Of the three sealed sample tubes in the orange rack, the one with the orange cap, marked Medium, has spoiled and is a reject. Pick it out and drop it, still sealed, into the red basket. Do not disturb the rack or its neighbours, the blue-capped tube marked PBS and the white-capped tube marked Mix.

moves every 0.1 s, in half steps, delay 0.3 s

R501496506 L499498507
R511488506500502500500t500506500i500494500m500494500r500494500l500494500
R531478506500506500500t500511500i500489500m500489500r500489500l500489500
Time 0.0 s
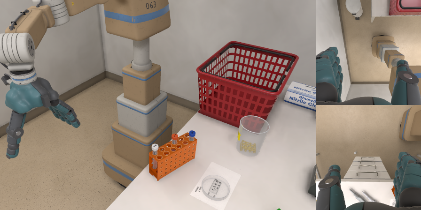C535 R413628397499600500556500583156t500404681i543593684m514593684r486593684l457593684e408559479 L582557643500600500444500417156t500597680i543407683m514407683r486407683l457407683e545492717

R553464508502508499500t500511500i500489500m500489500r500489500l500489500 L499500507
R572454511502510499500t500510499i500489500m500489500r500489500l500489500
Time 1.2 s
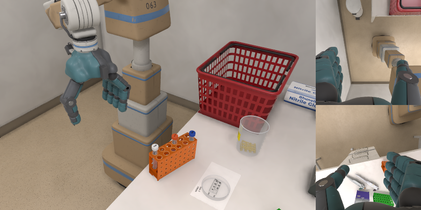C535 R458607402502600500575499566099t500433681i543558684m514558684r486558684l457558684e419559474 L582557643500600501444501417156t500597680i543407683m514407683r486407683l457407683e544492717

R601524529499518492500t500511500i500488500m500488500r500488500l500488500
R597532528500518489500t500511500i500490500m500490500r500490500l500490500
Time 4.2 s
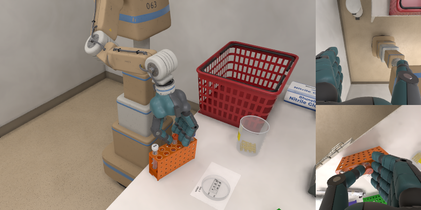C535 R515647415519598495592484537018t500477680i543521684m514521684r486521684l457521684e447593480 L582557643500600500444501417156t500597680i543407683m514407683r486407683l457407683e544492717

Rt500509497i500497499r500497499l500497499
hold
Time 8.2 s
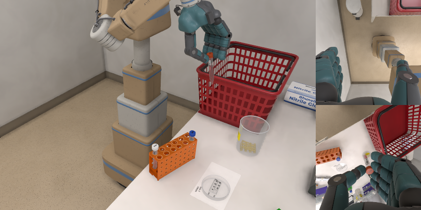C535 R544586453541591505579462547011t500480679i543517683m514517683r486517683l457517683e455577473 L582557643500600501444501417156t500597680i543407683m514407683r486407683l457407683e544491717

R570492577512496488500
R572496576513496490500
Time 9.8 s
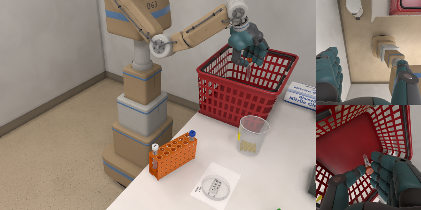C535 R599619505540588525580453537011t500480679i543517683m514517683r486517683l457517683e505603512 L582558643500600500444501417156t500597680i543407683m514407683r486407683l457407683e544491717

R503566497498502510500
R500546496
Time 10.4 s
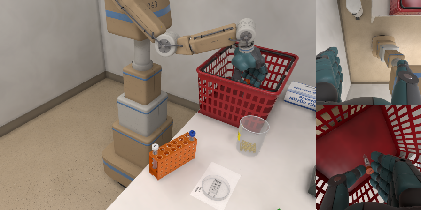C535 R603643506528594521587466536011t500480679i543517683m514517683r486517683l457517683e510605521 L583558643500600500444500417156t500597680i543407683m514407683r486407683l457407683e544491717

hold
hold
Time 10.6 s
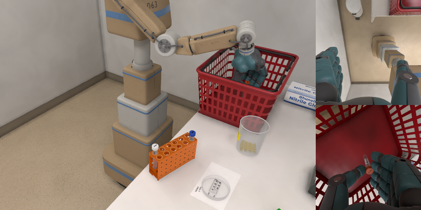C535 R603645506527594521587467537011t500480679i543517683m514517683r486517683l457517683e510605521 L582558643500600500444500417156t500597680i543407683m514407683r486407683l457407683e544491717

hold
R495498498
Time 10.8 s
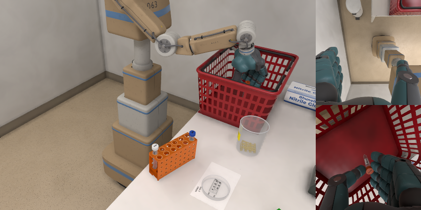C535 R603645506527594521587467537011t500480679i543517683m514517683r486517683l457517683e510605521 L582558643500600500444500417156t500597680i543407683m514407683r486407683l457407683e544491717

R494498496
R494496496
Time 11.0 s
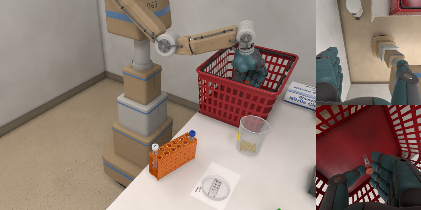C535 R603645506527594521587467537011t500480679i543517683m514517683r486517683l457517683e510605521 L582558643500600500444500417156t500597680i543407683m514407683r486407683l457407683e544491717

hold
hold
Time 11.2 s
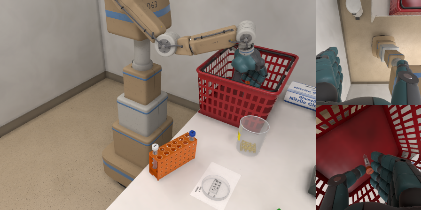C535 R603645506527594521587467537011t500480679i543517683m514517683r486517683l457517683e510605521 L583558643500600500444500417156t500597680i543407683m514407683r486407683l457407683e544491717

Rt500508497r500497499l500497499
R496492500t500503499i500498500m500498500r500499500l500499500
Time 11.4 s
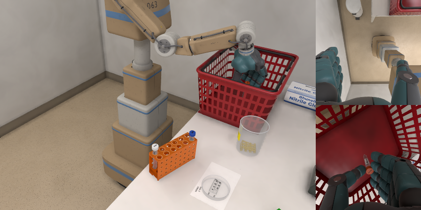C535 R602645505527594521587467537011t500480679i543517683m514517683r486517683l457517683e510605521 L583558643500600500444500417156t500597680i543407683m514407683r486407683l457407683e544491717

R494484501t500499500i500501500m500501500r500501500l500501500
R494472501499500498500i500501500m500501500r500501500l500501500
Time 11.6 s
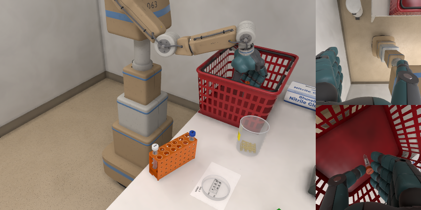C535 R602645505527594521587467537011t500480679i543517683m514517683r486517683l457517683e510605521 L582558643500600500444500417156t500597680i543407683m514407683r486407683l457407683e544491717

R491456499499500494500t500498500i500502500m500502500r500502500l500502500
R487440499501500491500t500498500i500502500m500502500r500502500l500502500
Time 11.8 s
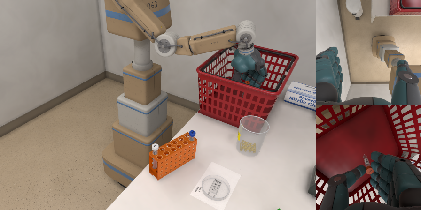C535 R602644505527594521587467537012t500480679i543518684m514518684r486518684l457518684e510605521 L583558643500600500444500417156t500597680i543407683m514407683r486407683l457407683e544491717

R482422499503500488500t500496500i500504500m500504500r500504500l500504500
R481406497505498485500t500489501i500510500m500511500r500510500l500510500
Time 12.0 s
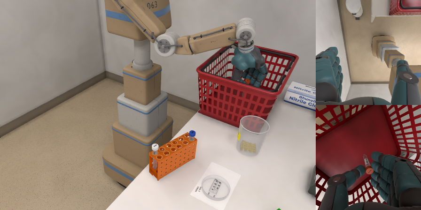C535 R602641505528594521587466537014t500478680i543519684m514519684r486519684l457519684e510605521 L583558643500600500444500417156t500597680i543407683m514407683r486407683l457407683e544491717

R477400492506496482500t500484501i500515500m500515500r500515500l500515500
R476402489507494480500t500481501i500518500m500518500r500518500l500518500
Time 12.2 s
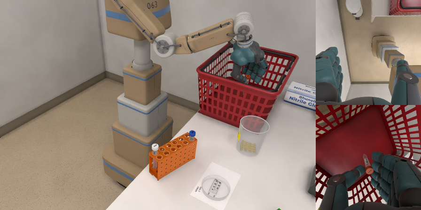C535 R601634505532593521585463536017t500477680i543520684m514520684r486520684l457520684e509605519 L583558643500600500444500417156t500597680i543407683m514407683r486407683l457407683e544491717

R474410485506494482500t500479500i500518500m500518500r500518500l500518500
R473418483505494485500t500479500i500518500m500518500r500518500l500518500
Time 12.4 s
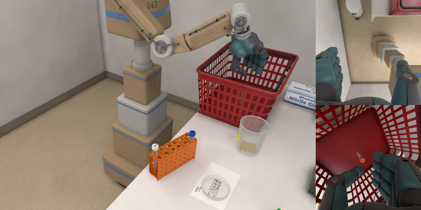C535 R599623505538590522582457537027t500473680i543526684m514526684r486526684l457526684e507605516 L582558643500600500444500417156t500597680i543407683m514407683r486407683l457407683e544491717

R476434484504496490500t500483500i500515500m500515500r500515500l500515500
R481454486501498493500
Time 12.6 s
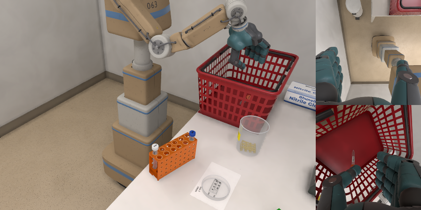C535 R597613504544587525578450537048t500463681i543537684m514537684r486537684l457537684e505604511 L582558643500600500444500417156t500597680i543407683m514407683r486407683l457407683e544491717

R488476492
hold
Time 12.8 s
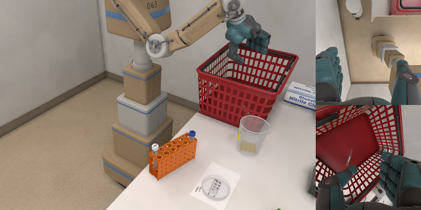C535 R594605502548584526575446538069t500452681i543547684m514547684r486547684l457547684e502602506 L582558643500600500444500417156t500597680i543407683m514407683r486407683l457407683e544491717

R497496499
hold
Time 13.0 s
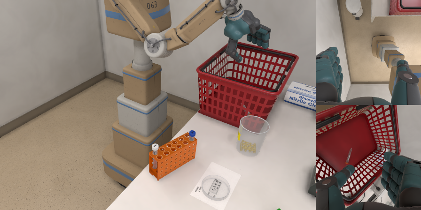C535 R593601500549583527573444539081t500446681i543553684m514553684r486553684l457553684e500600503 L582558643500600500444500417156t500597680i543407683m514407683r486407683l457407683e544492717

R495496498
hold
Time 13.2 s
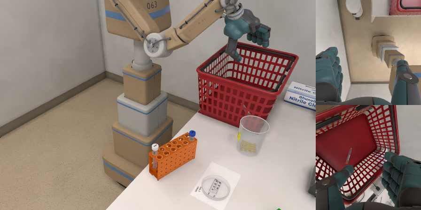C535 R593601501549583527573444539083t500444681i543554684m514554684r486554684l457554684e500599502 L583558643500600500444500417156t500597680i543407683m514407683r486407683l457407683e544492718

hold
hold
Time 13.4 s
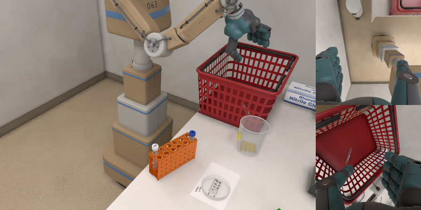C535 R593601500549583527573444539084t500444681i543554684m514554684r486554684l457554684e500599502 L583558643500600500444500417156t500597680i543407683m514407683r486407683l457407683e544492717

hold
hold
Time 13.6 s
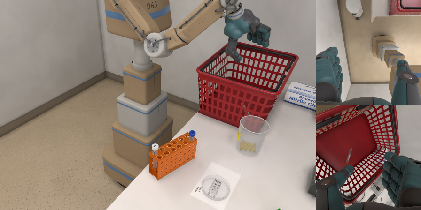C535 R593601500549583527573444539084t500444681i543554684m514554684r486554684l457554684e500599502 L582558643500600500444500417156t500597680i543407683m514407683r486407683l457407683e544492717

hold
hold
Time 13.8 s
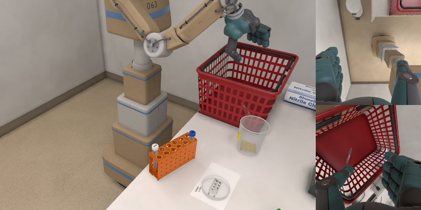C535 R593601500549583527573444538084t500444681i543554684m514554684r486554684l457554684e500599502 L582558643500600500444500417156t500597680i543407683m514407683r486407683l457407683e544492717

hold
hold
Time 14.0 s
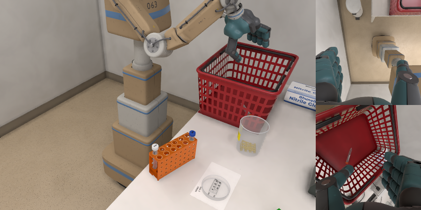C535 R593601500549583527573444538084t500444681i543554684m514554684r486554684l457554684e500599502 L583558643500600500444500417156t500597680i543407683m514407683r486407683l457407683e544492717

hold
hold
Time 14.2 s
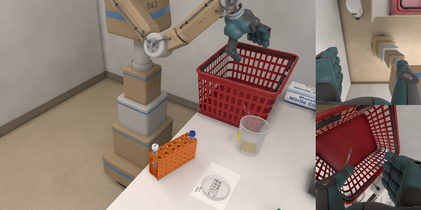C535 R593601500549583527573444538084t500444681i543554684m514554684r486554684l457554684e500599502 L583558643500600500444500417156t500597680i543407683m514407683r486407683l457407683e544492717

hold
hold
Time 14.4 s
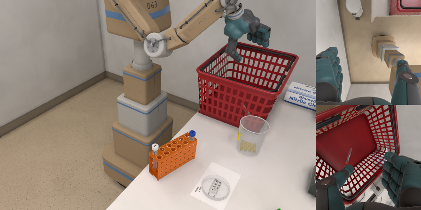C535 R593601500549583527573444538084t500444681i543554684m514554684r486554684l457554684e500599502 L582558643500600500444500417156t500597680i543407683m514407683r486407683l457407683e544492717

done
